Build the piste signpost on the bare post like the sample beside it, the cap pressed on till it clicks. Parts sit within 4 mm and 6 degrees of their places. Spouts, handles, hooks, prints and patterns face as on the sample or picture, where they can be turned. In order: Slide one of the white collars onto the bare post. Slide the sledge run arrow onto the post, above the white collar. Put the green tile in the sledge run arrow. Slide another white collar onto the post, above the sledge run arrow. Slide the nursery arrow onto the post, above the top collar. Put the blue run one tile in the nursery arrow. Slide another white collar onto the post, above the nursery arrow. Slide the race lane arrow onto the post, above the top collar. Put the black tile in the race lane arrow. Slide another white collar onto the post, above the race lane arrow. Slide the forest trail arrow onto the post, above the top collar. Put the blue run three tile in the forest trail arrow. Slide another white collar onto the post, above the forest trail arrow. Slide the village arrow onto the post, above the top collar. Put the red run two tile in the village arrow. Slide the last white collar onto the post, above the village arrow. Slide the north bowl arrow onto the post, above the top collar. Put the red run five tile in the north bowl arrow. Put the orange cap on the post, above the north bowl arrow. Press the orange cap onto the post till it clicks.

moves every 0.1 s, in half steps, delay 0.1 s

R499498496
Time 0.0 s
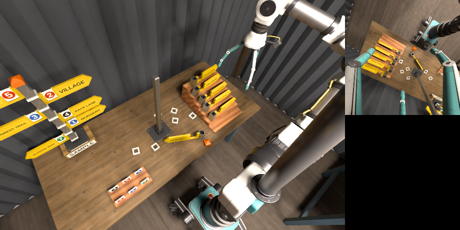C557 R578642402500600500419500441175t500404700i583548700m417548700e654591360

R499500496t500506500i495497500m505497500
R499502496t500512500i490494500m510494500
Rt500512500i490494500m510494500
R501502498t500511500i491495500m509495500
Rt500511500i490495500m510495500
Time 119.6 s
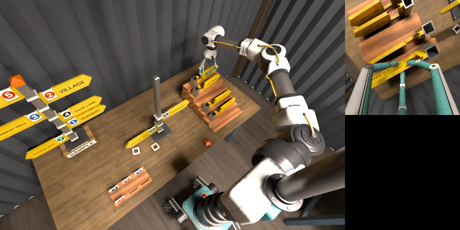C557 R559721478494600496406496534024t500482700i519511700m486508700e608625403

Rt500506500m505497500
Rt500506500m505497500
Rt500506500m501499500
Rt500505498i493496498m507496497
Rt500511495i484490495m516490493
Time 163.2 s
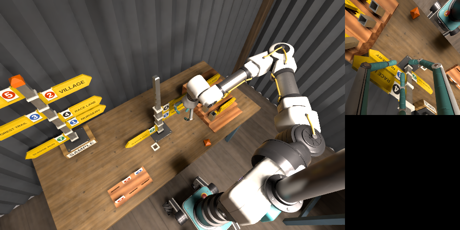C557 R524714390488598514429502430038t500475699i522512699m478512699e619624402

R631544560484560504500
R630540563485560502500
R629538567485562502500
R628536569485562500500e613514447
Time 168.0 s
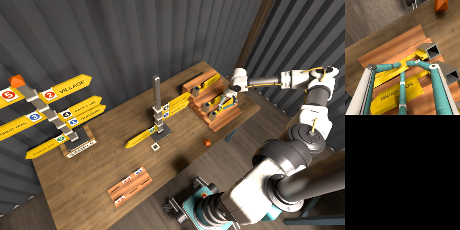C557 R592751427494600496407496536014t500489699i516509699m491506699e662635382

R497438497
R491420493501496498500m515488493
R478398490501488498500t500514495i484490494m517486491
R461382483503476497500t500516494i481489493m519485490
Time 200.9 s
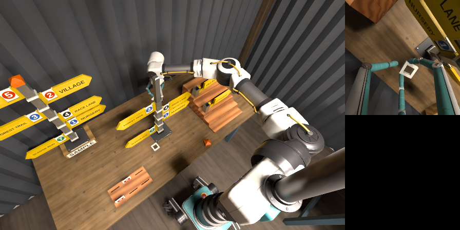C557 R479724432500600499442499418039t500479698i525511699m474511699e563633395

R499350487498514499500
R500350484500514500500
R500350479500512500500
R501352475500512500500e502428494
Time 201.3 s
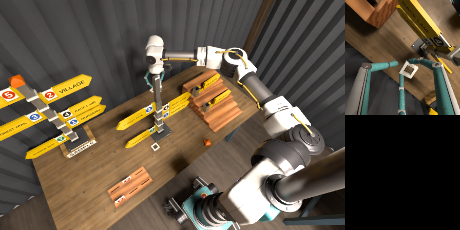C557 R479701431499600499436499423039t500479698i525511699m474511699e565621396

R503352474500512500500e500426492
R505354468501512498500e499426487
R506354464501512498500e500432485
R508356457499512498500e499434483
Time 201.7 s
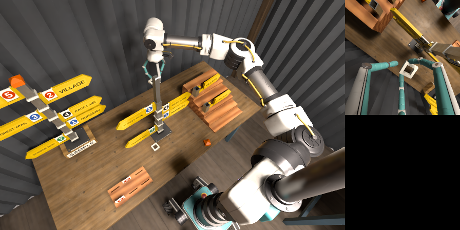C557 R480678427499600499432499427039t500479698i525511699m474511699e567609394

R507358452500512500500e503430482
R509360444500514500500
R513362439500514500500
R516366430500514500500
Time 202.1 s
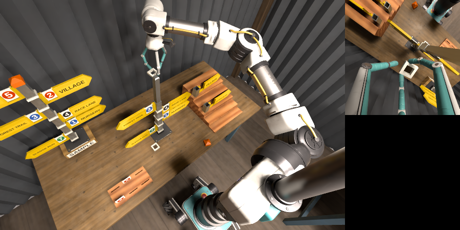C557 R481657420499600499427499432039t500479698i525511699m474511699e568598392

R518374422501512498500e513436477
R521388412501510498500e519438478
R524404407501510498500e524444482
R524434407e528458489
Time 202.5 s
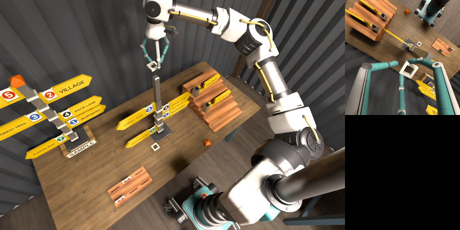C557 R484638409500600500422500437039t500479698i525511699m474511699e571588388

R523466417500506500500
R515496438
R509510461
R504514478
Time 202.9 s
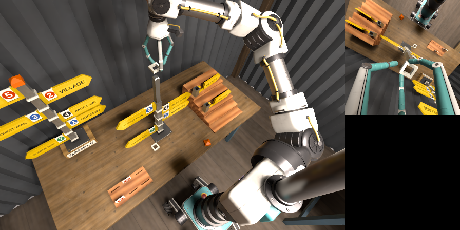C557 R487632397500600501420500439039t500479698i525511699m474511699e575585388

hold
hold
hold
hold
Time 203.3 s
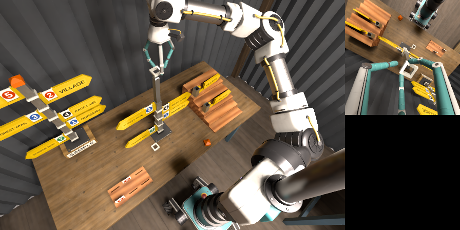C557 R487634395500600500420500440039t500479698i525511699m474511699e576585389

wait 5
R497498497
hold
hold
R499498496
hold
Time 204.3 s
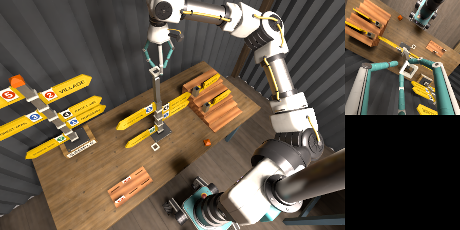C557 R487634395500600500420500439039t500479698i525511699m474511699e576585388

hold
R499504496498502499500
R497512495494502500500
R497522495
R499528496
R499532496498500501500
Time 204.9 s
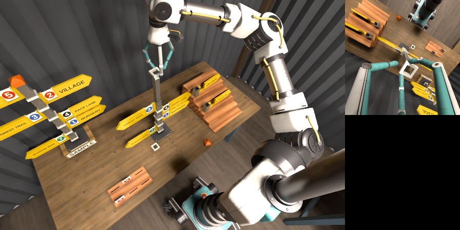C557 R487636395500600497420498440039t500479698i525511699m474511699e576587389

R499534496
R499538498497500503500
R501546498496500505500
R502562499493500509500e533536524
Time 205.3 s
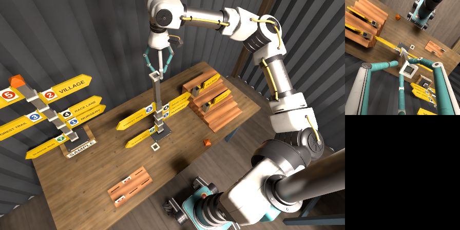C557 R487642395499600496420497440039t500479698i525511699m474511699e577591392

R504582499490500514500e543548531
R506600502487500517500
R506614502484500520500
R506622502484500520500
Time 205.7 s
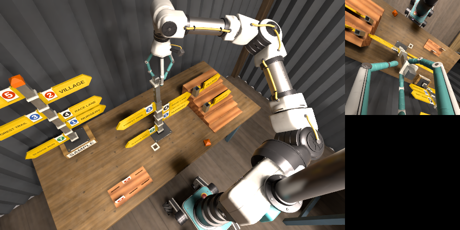C557 R487655395492599491420488441039t500479698i525511699m474511699e584599397

R504622501486500519500e552582531
R502612499e540568522
R501596498e521552514
R499576496e508536508
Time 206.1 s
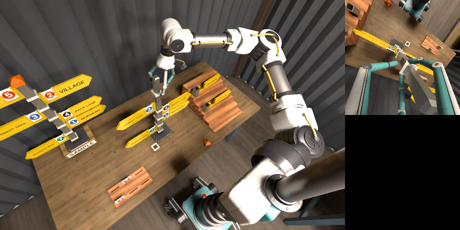C557 R487673395483597484422477442039t500479698i525511699m474511699e591610401

R499558496
R499540496
R501528496
R499516496
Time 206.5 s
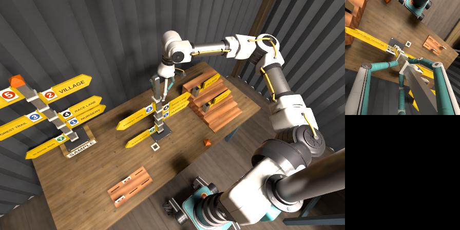C557 R487683395482597484422476442039t500479698i525511699m474511699e591614401

hold
R499502498
hold
hold
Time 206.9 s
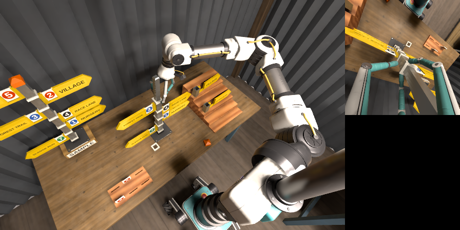C557 R487685395482597484422476442039t500479698i526511699m474511699e591614401

Ri490498498
Rt500497500i493500499m507500499
Rt500491501i500504500m501503500
Rt500487502i505507501m496506501
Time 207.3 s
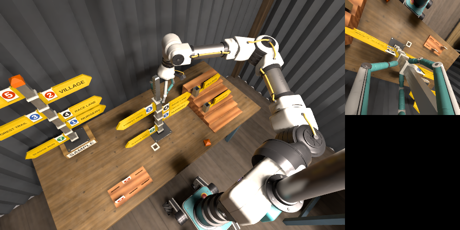C557 R487685395482597484422476442042t500475698i526512699m474512699e591614402

Rt500489502i505507501m495506501
R499496496t500494501i505505501m495506501
Rt500498500i502501500m498502500
hold
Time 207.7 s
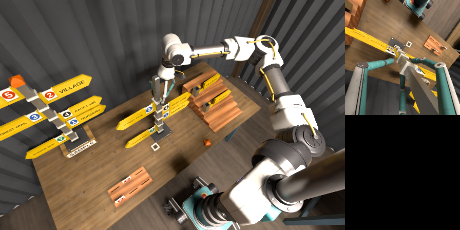C557 R487685395482597484422476442060t500464700i532518700m469519700e591614401

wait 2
R499496498
R501484498
R501472498
R506462500500502500500
R513460506
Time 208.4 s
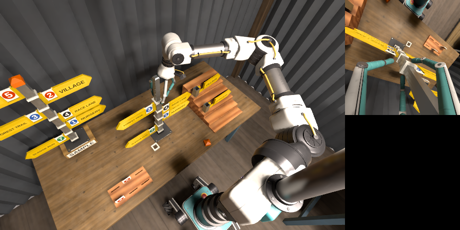C557 R487682395482597484422476442059t500464700i531518700m469518700e591613401

R533474522501508498500
R555490540499512496500t500503500i498499500m502498500
R579512560500522494500t500508500i493496500m507496500e567506504
R594530572498530491500t500502500i497498500m502498500e578510503
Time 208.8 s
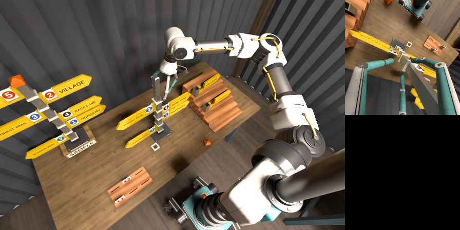C557 R492679399483597484420477445057t500466700i531518700m470518700e598613402

R603542579499536489500t500506498i491495498m508495498
R604548581499538489500t500504500i497498500m503498500
R601554583499538487500i496498500m504498500
R601558583499538489500t500498501i501501501m499501501
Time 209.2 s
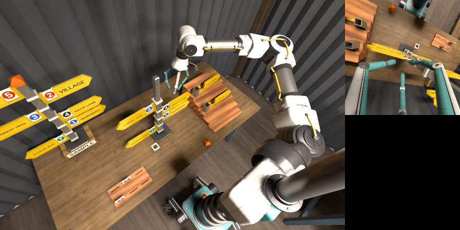C557 R508686412485598486410481461041t500473699i523513699m477513699e610615402

R599558584501540490500t500504499i493496499m506497499e566526496
R599558584501540490500t500502500i499499500m501499500e558520493
R599558584501542490500t500504499i496498499m504498499
R598556586501542490500t500499501i503501501m498501501
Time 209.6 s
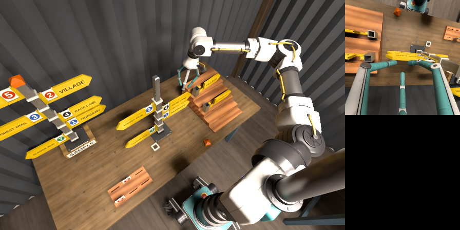C557 R524695426488599489403486482034t500475699i520511699m480512699e620619401

R598556588501542490500
R597552590503540490500
R597550592502540492500i501501500e531520494
R596544594502540492500
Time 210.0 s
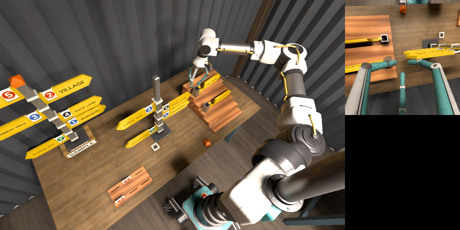C557 R539704440490599491401491504038t500474700i522512700m478513700e626623400

R598540594502540492500
R595536591502540492500
R586536578504534493500
R571536564504526495500
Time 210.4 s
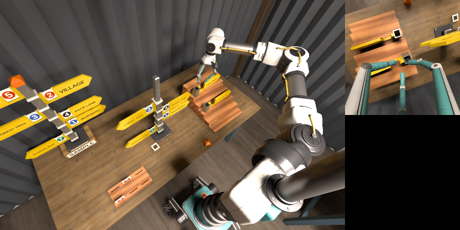C557 R554711455492599493403494525038t500474700i522513700m478513700e629626399

R548534543504516495500
R527532522e491510504
R510520509
hold
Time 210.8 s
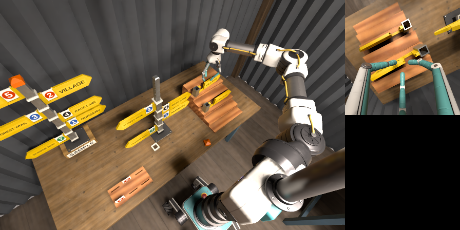C557 R562717463494600495406496534038t500474700i522513700m478513700e629627399

R501500498
hold
hold
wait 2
R499512498
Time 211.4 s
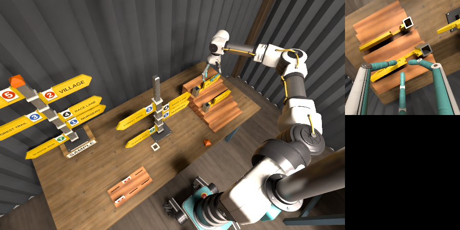C557 R563718463495600496406496534038t500474700i522513700m478513700e629627399

R501526498500502500500
R501544498
R501550496t500504500i497498500m503498500
R501548496t500506500i495497500m505497500
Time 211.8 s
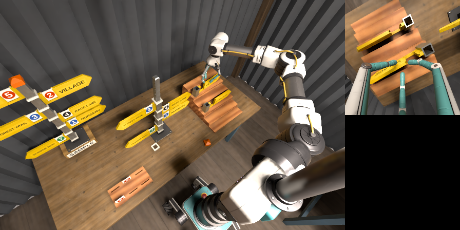C557 R563724463495600495406497534037t500475700i522512700m479512700e628630400

R499538496t500506500
Rt500506500i499500500m505497500
R501510498502500501500t500506500m505497500
Rt500506500m505497500
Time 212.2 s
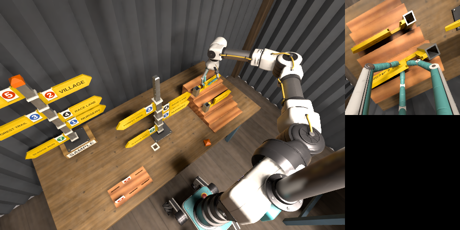C557 R563729463495600495406496535024t500484700i519511700m485509700e627632400

Rt500506500m505497500
Rt500506500m505497500
Rt500501500m505497500
Rt500507497i491494497m508494496
R499498496t500514494i481489494m517489492
